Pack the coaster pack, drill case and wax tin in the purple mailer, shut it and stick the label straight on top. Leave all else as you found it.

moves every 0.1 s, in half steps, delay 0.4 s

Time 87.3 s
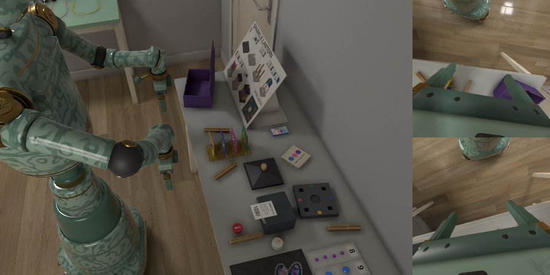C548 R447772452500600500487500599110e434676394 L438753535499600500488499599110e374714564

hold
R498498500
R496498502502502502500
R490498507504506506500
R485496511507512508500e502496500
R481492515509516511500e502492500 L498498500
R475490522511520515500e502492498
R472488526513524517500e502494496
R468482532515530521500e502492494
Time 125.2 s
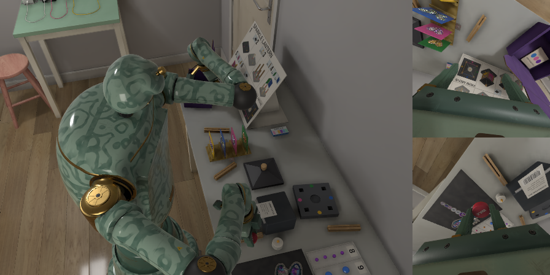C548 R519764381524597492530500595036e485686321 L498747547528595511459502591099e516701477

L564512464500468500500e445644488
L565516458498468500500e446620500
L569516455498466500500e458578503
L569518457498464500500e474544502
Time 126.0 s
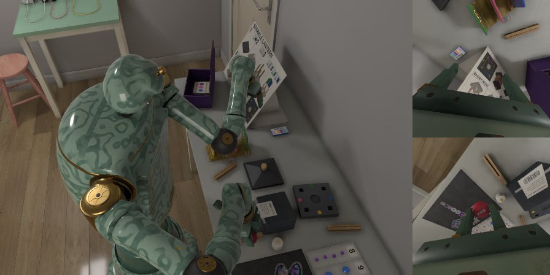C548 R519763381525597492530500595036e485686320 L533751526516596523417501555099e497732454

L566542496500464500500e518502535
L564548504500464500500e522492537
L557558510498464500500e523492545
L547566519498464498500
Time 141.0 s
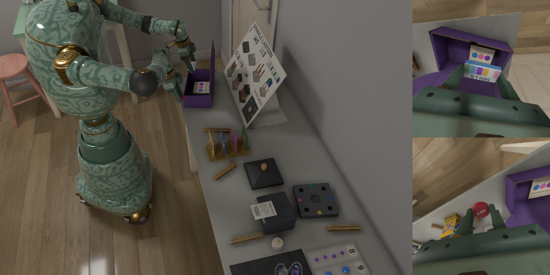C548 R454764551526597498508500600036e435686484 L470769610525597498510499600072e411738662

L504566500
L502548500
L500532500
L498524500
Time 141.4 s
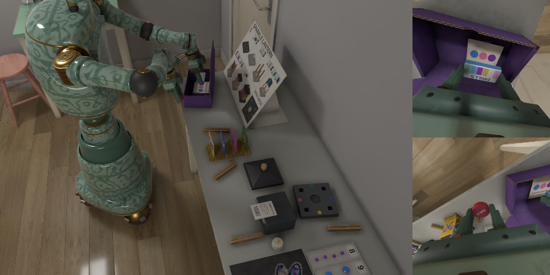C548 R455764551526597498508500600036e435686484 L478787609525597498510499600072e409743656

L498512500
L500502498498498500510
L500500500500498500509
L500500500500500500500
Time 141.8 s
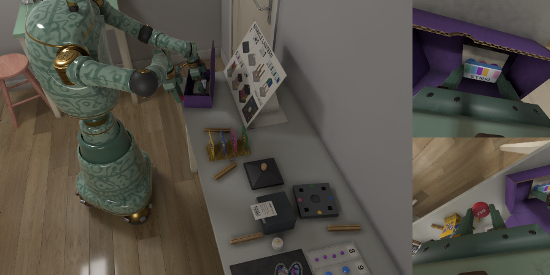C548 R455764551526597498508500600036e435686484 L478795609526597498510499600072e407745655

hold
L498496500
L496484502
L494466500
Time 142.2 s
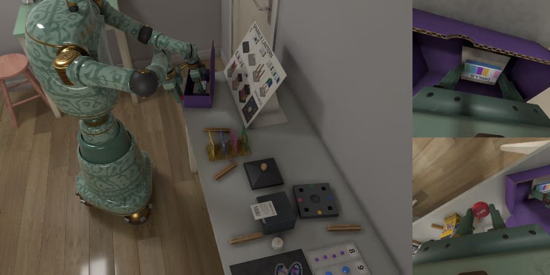C548 R454764551526597498508500600036e435686484 L479796609526597498509500600081e407745655

L492436501
L488416503500502498500
L489414513498508496500
R500500502 L494422526496516494500
R505502516 L498444538493524490500
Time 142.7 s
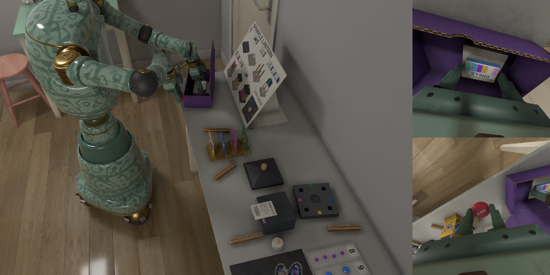C548 R455764551526597498508500600036e435686484 L478791609526597498509500600081e408744657

R510506535 L503466544491530489500
R522512563 L505476546489532489500
R532518586 L505478546489532487500
R534520598 L505478546491532487500
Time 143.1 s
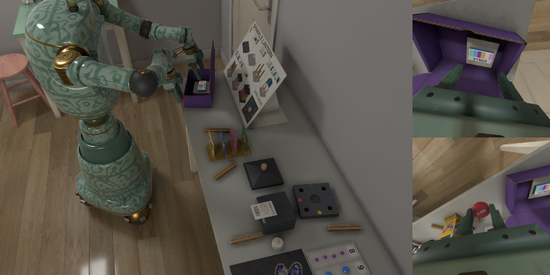C548 R455764551526597498508500600036e435686484 L476775612528596494515501599081e409741662

R537520600502502498500 L503478546491532487500
R540524596 L505476544491530487500
R544528589 L503478544491530487500
R544536561 L503478544489532487500
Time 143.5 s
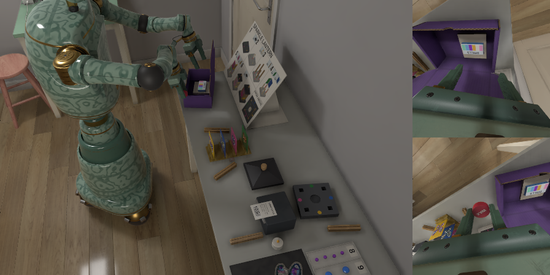C548 R459767563525597497508501600036e440689497 L477768622534592480538506592081e403740674

R540548529 L503476544489532487460
R529572510 L507478540491532487460
R516590501 L510480535491532487460
R508582497 L520482529491530485488
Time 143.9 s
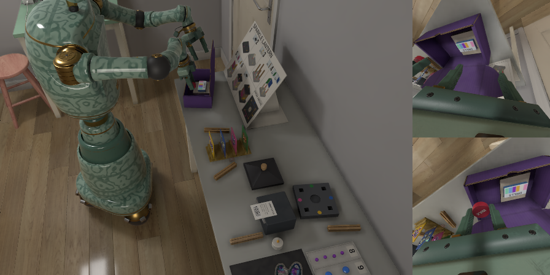C548 R468772584525597497509501600036e442695518 L478764632536587465560508580081e397738682

R504562498 L528484522491530487500
R500544498 L537488512491532487500
R498530498 L542492503491530487500
R498516498 L538496498493524488500
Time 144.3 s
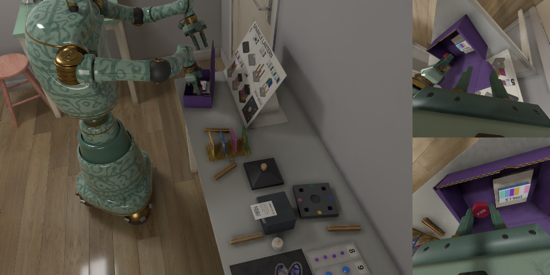C548 R475787588525597497509500600036e440707526 L480759641533580449578507562036e395736686

R500504498500500500510 L528496498495518492500
R500500498500500500509 L514496499498510496500
hold
R500500500
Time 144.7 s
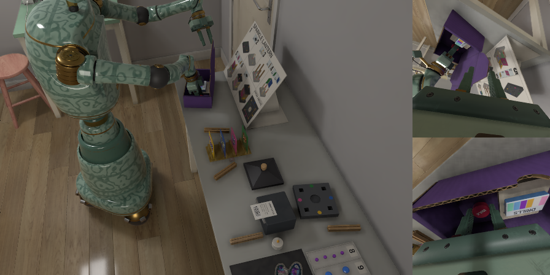C548 R475798588526597498509500600036e438715528 L489757644527571435592502540033e404732680

R500498500
R498484500
R496464500 L500500500
R492436501
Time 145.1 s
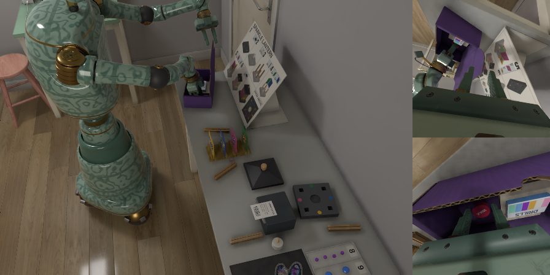C548 R475798588526597498509500600045e438715528 L492756643524569432594500533033e407731678

R488412501e515438479
R488404493500494498500e516430473
R489410485502486496500
R492434472505478492500
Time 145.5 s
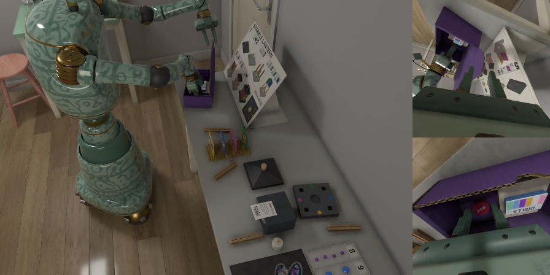C548 R475795588526597498509500600045e439712527 L492756643524570432594500534033e407731678

R498458462507472488500
R499472460507470486500
R497476460507468486500
R497476460507468486500
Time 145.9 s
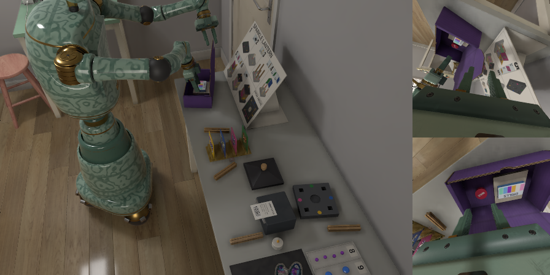C548 R473776587528596500504499600045e442699520 L492756644524570432594500534033e407731678

R497476460507468486500
R498478462507468486500
R498478462507468486500
R498476462507468486500
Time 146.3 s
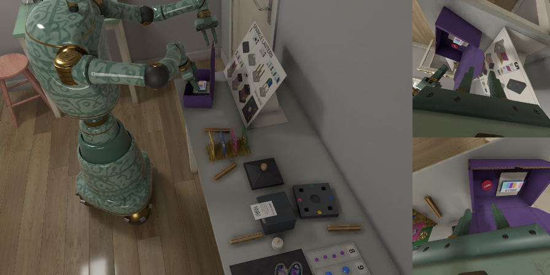C548 R472767577537592515478494597045e440696499 L492756643524570432594500534033e407731678

R498476462507468486488
R502478464507468486500
R508482467507468488500
R516486475507468488500
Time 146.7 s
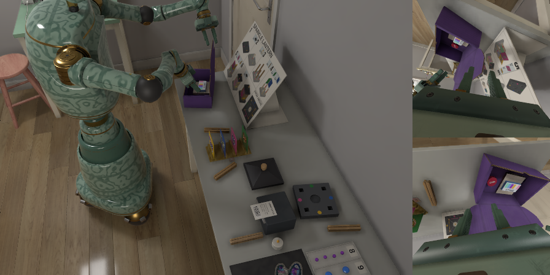C548 R472763570542587528457492590045e436696486 L492756643524570432594500534033e407731678

R525488480509468485500e476494468
R533490486509468485500
R537492490507470486500
R534496494505474488500
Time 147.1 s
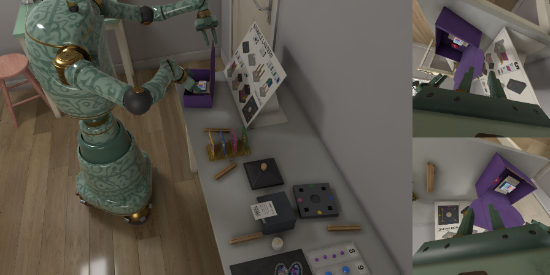C548 R472758562542580543435493576033e428696472 L492756643524570432594500534033e407731678

R526496496503480490500
R516496497502490494500
R506498498502496496500
R500498500
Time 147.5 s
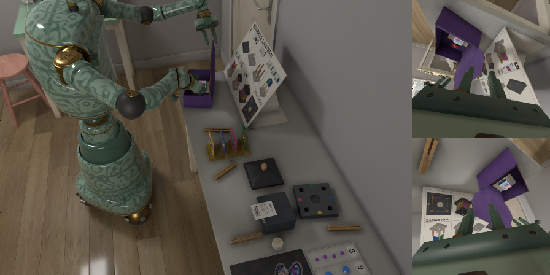C548 R480756559538572558417497556033e424695467 L492756643524570432594500534033e407731678

hold
hold
hold
hold
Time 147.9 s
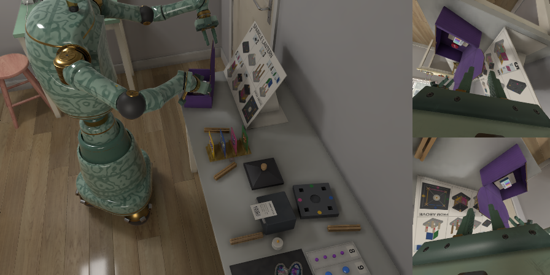C548 R483756558536569562414500550033e424695467 L492756643524570432594500534033e407731678

hold
R498498500
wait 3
R503510508 L501508488
R507522518 L504518474
R512530525 L508528465
R516532527 L510532465
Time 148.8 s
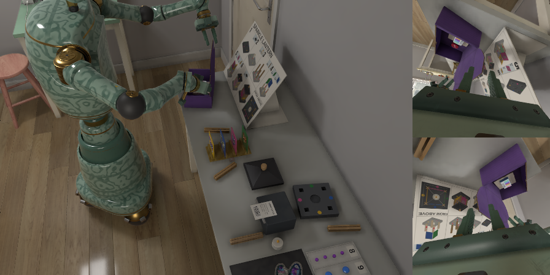C548 R483756558536569562414500550033e424695467 L492756643524570432594500534033e407731678

R514532527 L510532467
R510526525 L506528470
R499516516 L497516480
R489504509500500500467 L486506493500500500467
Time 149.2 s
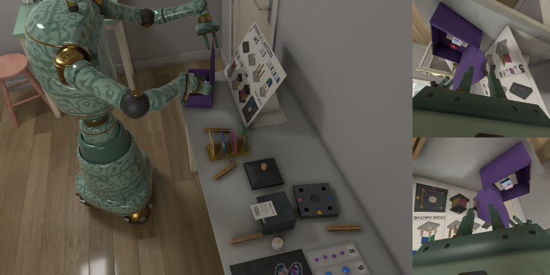C548 R486762563536569562414500550033e428699472 L493762637524570432594500534033e408733674

R480498505 L482500499
R480498503500502500500 L480498499500498498500
R482500503500512500500 L482498499500488500500
R484500507500522500500 L486498497500478500500
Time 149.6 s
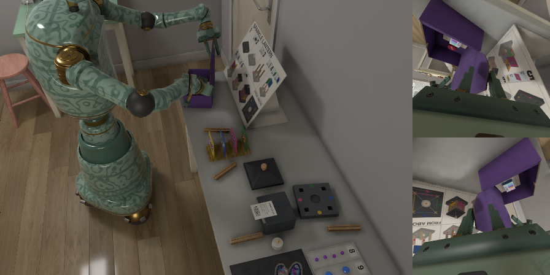C548 R487766567536569562414500550033e430701476 L494766632524570432594500534028e409735671

R487500509500530498500 L486500495498470498500
R489500511500536498500 L486500493498466498500e454534509
R491500509502538498500 L488500493498464498500
R491500509502538498500 L489500493498464498500
